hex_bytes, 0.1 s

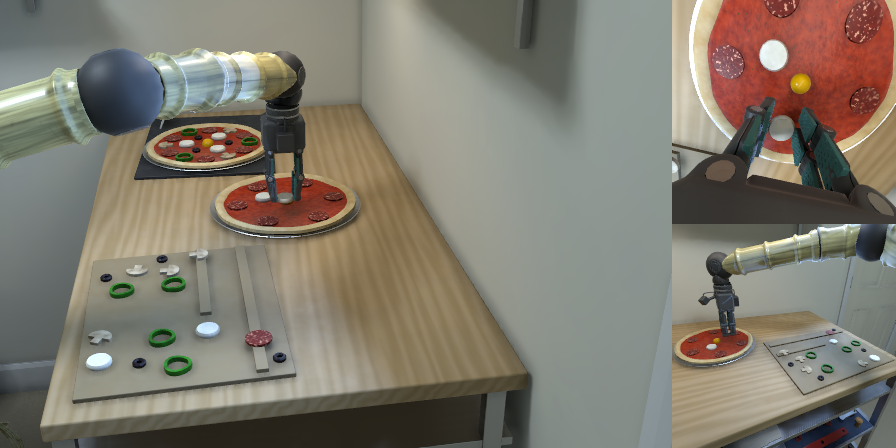R -108 653 1511, -2 100 -1, 98 2 18, 34. Camera 715, 0 44 90, 100 1 0

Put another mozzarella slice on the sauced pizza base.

81781C8108008007FFB9B
